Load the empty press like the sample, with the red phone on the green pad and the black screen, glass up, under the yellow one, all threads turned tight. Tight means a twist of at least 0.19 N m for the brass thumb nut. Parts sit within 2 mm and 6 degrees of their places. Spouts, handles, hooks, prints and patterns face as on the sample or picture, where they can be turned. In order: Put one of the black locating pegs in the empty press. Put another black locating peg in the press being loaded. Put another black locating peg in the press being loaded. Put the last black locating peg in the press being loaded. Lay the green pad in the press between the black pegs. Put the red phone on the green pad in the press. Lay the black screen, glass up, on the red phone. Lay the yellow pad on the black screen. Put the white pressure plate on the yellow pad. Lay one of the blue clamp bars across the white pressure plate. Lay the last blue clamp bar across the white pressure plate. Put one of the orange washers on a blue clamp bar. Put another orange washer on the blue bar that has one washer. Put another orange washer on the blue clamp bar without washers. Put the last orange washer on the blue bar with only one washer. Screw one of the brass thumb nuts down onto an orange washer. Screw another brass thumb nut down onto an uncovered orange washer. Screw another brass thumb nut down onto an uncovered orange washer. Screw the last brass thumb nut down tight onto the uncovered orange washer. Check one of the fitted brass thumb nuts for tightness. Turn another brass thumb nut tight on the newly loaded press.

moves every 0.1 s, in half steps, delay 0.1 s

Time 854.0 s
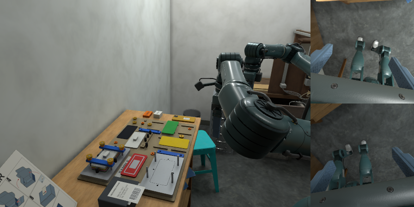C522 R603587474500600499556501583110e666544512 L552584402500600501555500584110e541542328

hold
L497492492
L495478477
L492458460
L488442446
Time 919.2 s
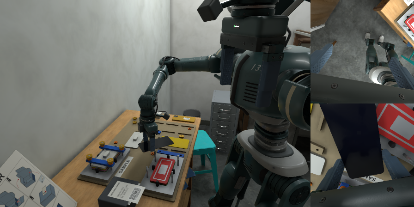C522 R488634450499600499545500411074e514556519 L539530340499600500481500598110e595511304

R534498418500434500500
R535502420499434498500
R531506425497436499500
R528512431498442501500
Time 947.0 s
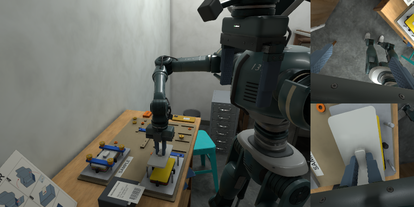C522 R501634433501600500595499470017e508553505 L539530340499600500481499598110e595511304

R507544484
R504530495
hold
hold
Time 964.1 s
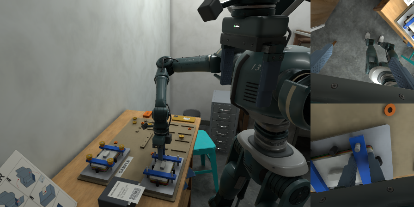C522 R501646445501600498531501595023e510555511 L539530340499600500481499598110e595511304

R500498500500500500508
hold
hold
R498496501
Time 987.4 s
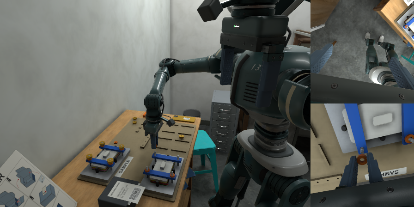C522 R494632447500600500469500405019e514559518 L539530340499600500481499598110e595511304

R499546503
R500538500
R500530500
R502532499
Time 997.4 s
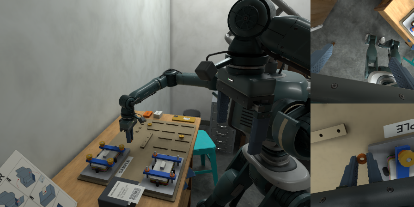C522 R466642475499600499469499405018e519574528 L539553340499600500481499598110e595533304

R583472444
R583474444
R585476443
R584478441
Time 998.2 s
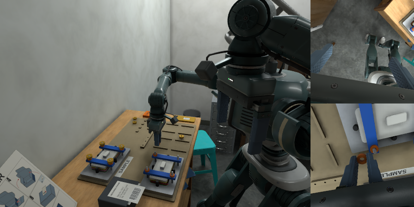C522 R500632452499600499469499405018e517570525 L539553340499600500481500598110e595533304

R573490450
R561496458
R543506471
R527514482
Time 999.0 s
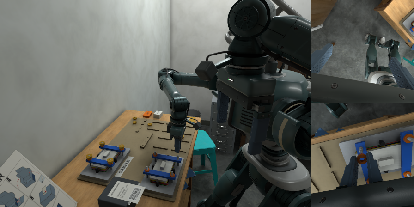C522 R519632439499600499469499405018e511571514 L539553340499600500481499598110e595533304

R500520500
R501540502499500498500e501516502
R501546502e501518497
R501540502
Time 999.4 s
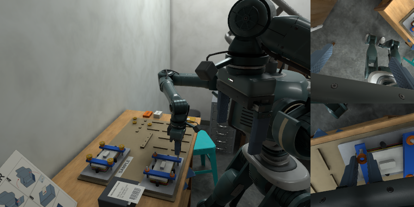C522 R519638439500600499469499405018e511574514 L539553340499600500481499598110e595533304

R500532500
R500526500
R500514500
hold
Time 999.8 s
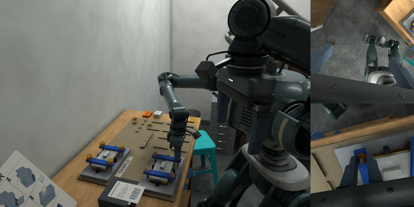C522 R519644439500600499469499405018e511576513 L539553340499600500481499598110e595533304

hold
R500502500500500500509
hold
hold
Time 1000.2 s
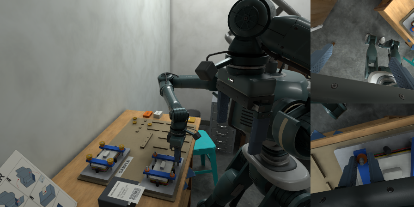C522 R519644439500600499469499405027e511577513 L539553340499600500481499598110e595533304

hold
R500492504500496500500
R496472509502492499500
R486460524500488500510
R474460547500482500500
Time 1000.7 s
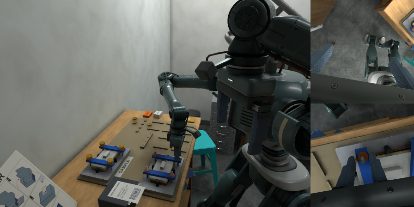C522 R519640441500600499473499404027e512574516 L539553340499600500481499598110e595533304

R462468570500478500500
R453478584500478500500
R450488590500478500500
R448494594502478499500
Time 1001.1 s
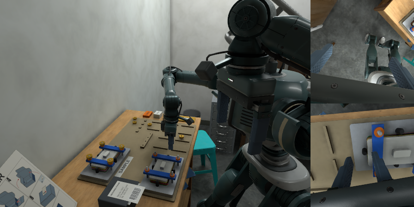C522 R510634456500600499488499401037e522571533 L539553340499600500481499598110e595533304

R448500594503476501500
R448504594501476502500
R448506594500478500500e551496545
R449508593502478499500e541496536
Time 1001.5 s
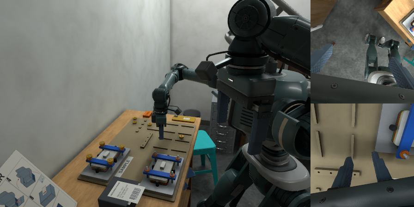C522 R500634474500600499503499400037e532571542 L539553340499600500481499598110e595533304

R449508593503478501500e539500528
R449510593501476502500e533504522
R448510594500476500500e526500517
R449514593500478500500
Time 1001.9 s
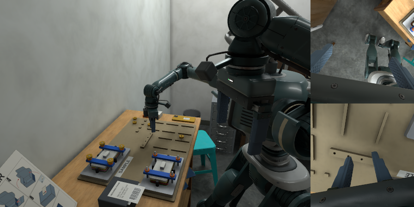C522 R488636497500600499521499402037e542571549 L539553340499600500481499598110e595533304

R448514594501478502500
R449514593503476501500
R449514593502476499500
R448514591500476500500
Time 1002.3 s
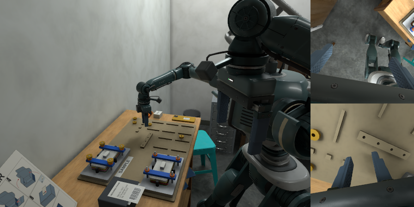C522 R477639517500600499537499407037e543572550 L539553340499600500481499598110e595533304

R447516592500478500500
R448516591501478502500
R453514587501478502500
R458514577502476499500
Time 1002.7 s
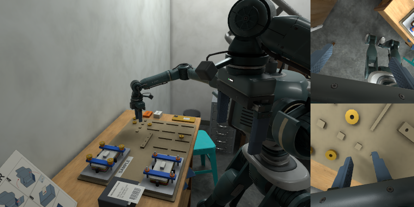C522 R467642534500600499550499413037e540573548 L539553340499600500481499598110e595533304

R466512561502476499500
R475508544501476502500
R484504528501482502500
hold
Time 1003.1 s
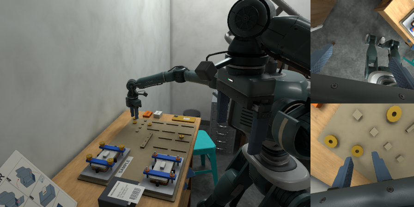C522 R460644548500600499564499423037e533575543 L539553340499600500481499598110e595533304

R498500501
hold
hold
R500518500
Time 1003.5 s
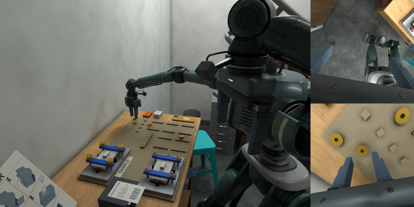C522 R459645549500600499567499425037e532575543 L539553340499600500481499598110e595533304

R497536499e491508492
R497544499e491510489
R497542499
R502536499
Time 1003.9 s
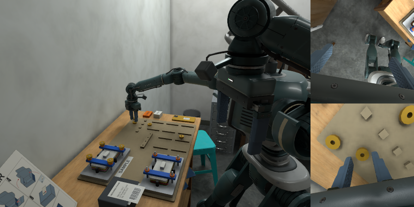C522 R459652549500600499566499425037e531577541 L539553340499600500481499598110e595533304

R502528499500498500500
R500516500
hold
hold
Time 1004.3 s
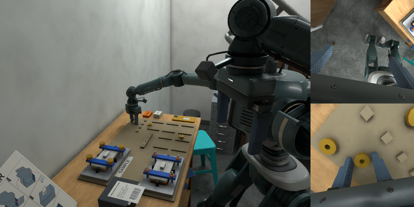C522 R459657549500600499567499426037e530579540 L539553340499600500481499598110e595533304

hold
R500502500500500500487
hold
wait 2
R502492495500498500500
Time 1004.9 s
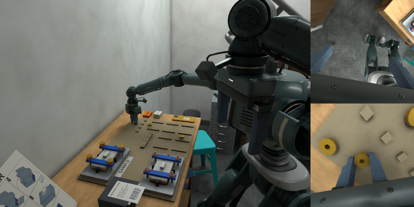C522 R459657549500600499567499426027e530580540 L539553340499600500481499598110e595533304

R504478482500492500500
R509466458500476500500
R513464430500454500500
R519464409500436500500
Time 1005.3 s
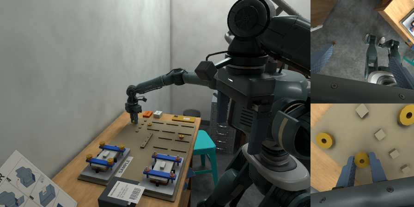C522 R460653545500600499573499431027e532577542 L539553340499600500481499598110e595533304

R522468400499424498500
R521470396499416498500
R521472396499414498500
R521474396500414500500e489484493
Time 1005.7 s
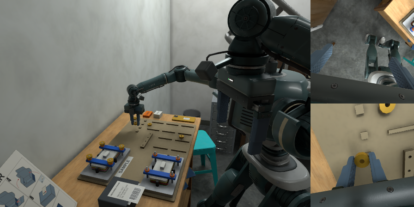C522 R465645521500600500599500487027e534574544 L539553340499600500481499598110e595533304

R523474395500414500500
R523474395499416498500
R520476394499416498500
R522478393499414498500
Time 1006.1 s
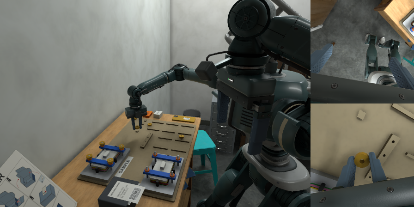C522 R469640502500600500591500542027e531572542 L539553340499600500481499598110e595533304

R523478395499416498500
R523480395499414498500
R522480393500414500500
R522480393500414500500e459486445
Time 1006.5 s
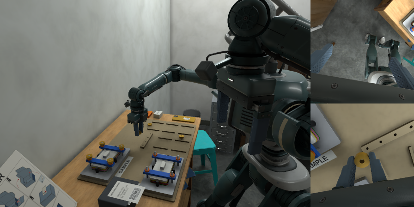C522 R475635476500600500540500592027e521570531 L539553340499600500481500598110e595533304

R520480394499416498500
R520482394499416498500
R522484393499414498500
R522484393500414500500
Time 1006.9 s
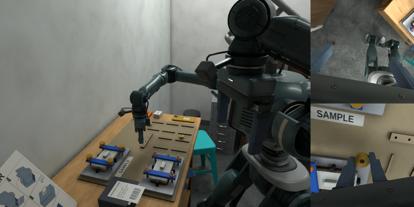C522 R479631453500600500477500597027e513568517 L539553340499600500481499598110e595533304

R524486392500414500500
R522490398500418500500
R520496410499426498500
R515504429499442498500
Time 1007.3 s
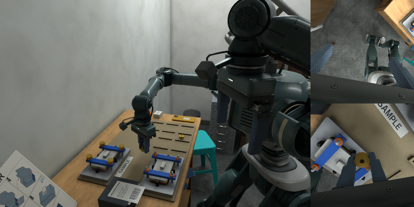C522 R484628433500600500430500571027e508568504 L539553340499600500481500598110e595533304

R510512453500464500500
R506512474498482501500
hold
hold
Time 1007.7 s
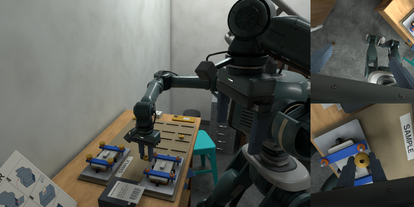C522 R486630422501600500411500546027e506569494 L539553340499600500481499598110e595533304

R498500501
hold
R500508500
R501522502
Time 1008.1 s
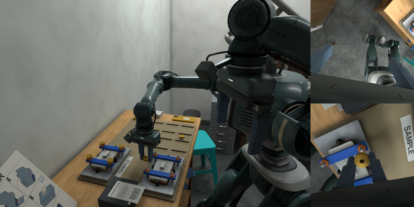C522 R486631421500600499411501546027e506570494 L539553340499600500481499598110e595533304

R501534502
R501540502e499510494
R500536500e500512496
R500524500e500514496
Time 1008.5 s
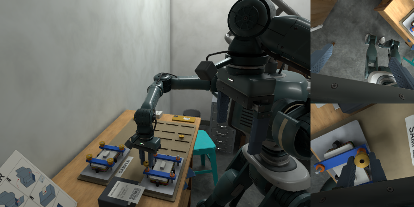C522 R486638422500600500411500546027e506573493 L539553340499600500481499598110e595533304

R502520499e500512496
R500518500e500506500
R500514500
hold
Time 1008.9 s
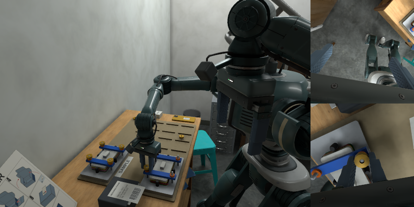C522 R486641422500600499411501547026e506574493 L539553340499600500481499598110e595533304

hold
hold
R498506501502546499500
R498504501500592500500
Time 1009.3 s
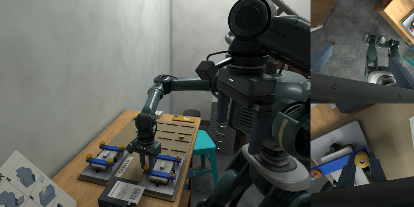C522 R486642422500600499413501550026e506574493 L539553340499600500481499598110e595533304

R498502501500610500500
R498502501500612500500
R498502501500616500500
R498502504501614502500
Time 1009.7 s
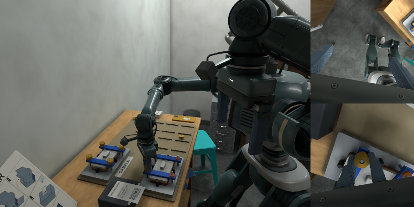C522 R487642421501600499475501597025e506575493 L539553340499600500481499598110e595533304

R498502504501614502500
R498502504500614500500
R498502504500614500500e500496500
R498502505500616500500
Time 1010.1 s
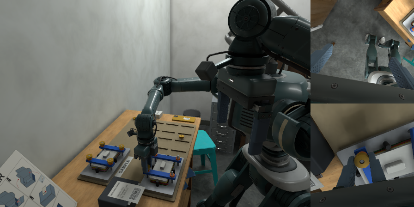C522 R487642421501600499555500584025e506576493 L539553340499600500481499598110e595533304

R498502505501616502500
R499502507503614501500
R499502507502614499500
R499502507502614499500
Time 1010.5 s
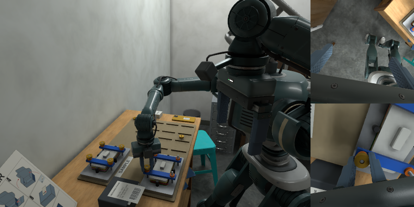C522 R486642421500600499599500516025e506576493 L539553340499600500481499598110e595533304

R499502507502616499500
R502502508502614499500
R502502508503616501500
R504502507503614501500e500500500
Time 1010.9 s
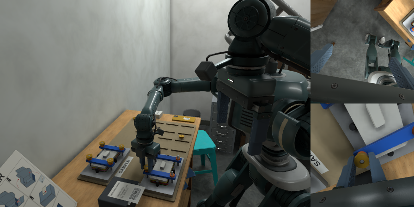C522 R486642421500600499571499429025e506577493 L539553340499600500481499598110e595533304

R504502507502614499500e500500500
R503502505502612499500e500500500
R503502505502612499500
R505502504500614500500
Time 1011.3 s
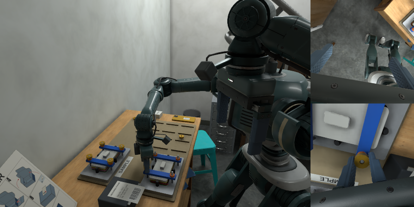C522 R486642421500600499496499400025e506577493 L539553340499600500481499598110e595533304

R505502504500614500500
R504502502502614499500
R504502502501614497500
R504502502499612498500e500504500
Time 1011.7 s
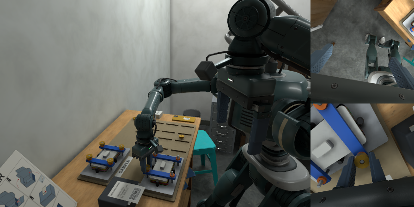C522 R486642421500600500430500429025e506579493 L539553340499600500481499598110e595533304

R503502501500612500500
R503502501500606500500
R503502501500566500500
hold
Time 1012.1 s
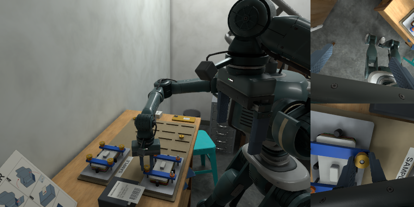C522 R486642422500600499400500498025e506579494 L539553340499600500481499598110e595533304

hold
R501502502500500500500
hold
R501502502502492499510
R501502502502456499500
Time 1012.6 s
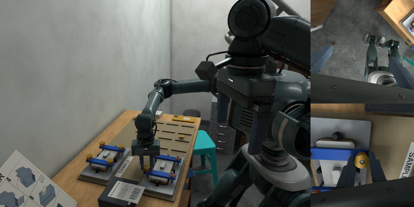C522 R486642422500600500400500501025e506580494 L539553340499600500481499598110e595533304

R501500502500416500500
R501500502499396498500
R503500501502390499500
R500500500500392500500
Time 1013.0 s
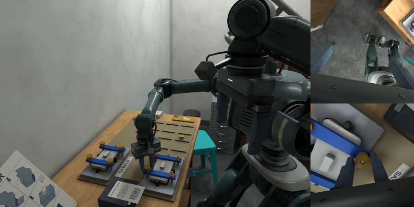C522 R486642422501600500423500437035e506579494 L539553340499600500481499598110e595533304

R499500498500394500500
R498500501500394500500
R500498500500394500500
R500498500500394500500
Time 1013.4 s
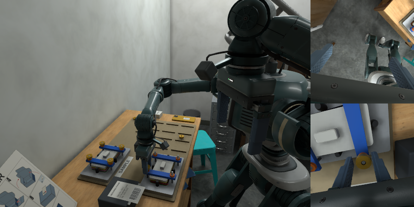C522 R486642422501600500480500402035e506579494 L539553340499600500481499598110e595533304

R499500498500392500500
R500500500500392500500
R500500500502394499500e499490498
R500500500502394499500
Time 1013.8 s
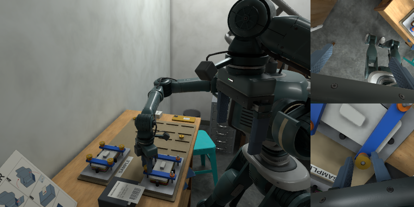C522 R486642422500600500556499417035e506578494 L539553340499600500481499598110e595533304

R500500500500392500500
R500500500499392498500
R500500500499392498500
R500500500500394500500
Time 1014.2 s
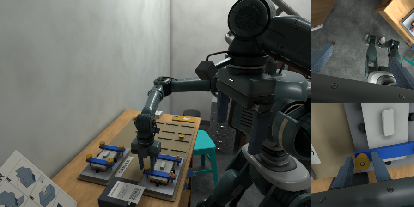C522 R486642422501600500600499492035e506576493 L539553340499600500481499598110e595533304

R500500500500394500500
R500500500500392500500
R500500500500392500500
R500500500500394500500
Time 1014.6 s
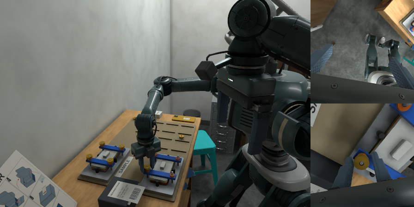C522 R486642422500600499582500557035e506576493 L539553340499600500481499598110e595533304

R500500500502392499500
R500500500502394499500
R500500500500394500500
R500500500499394498500
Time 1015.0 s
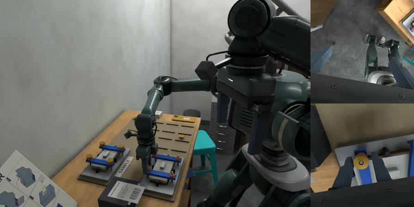C522 R486642422500600500517500599035e506576493 L539553340499600500481499598110e595533304

R500500500502394499500
R500500500502394499500
R500502500500394500500
R500500500499392498500
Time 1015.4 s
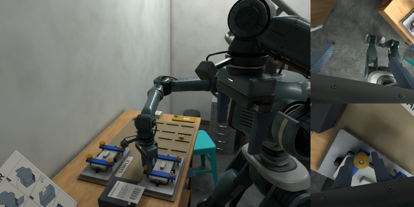C522 R486642422501600500435500576035e506575493 L539553340499600500481499598110e595533304

R500500500500400500487
R500500500500438500500
R500500500500484500500
R500500500500540500500e500496500
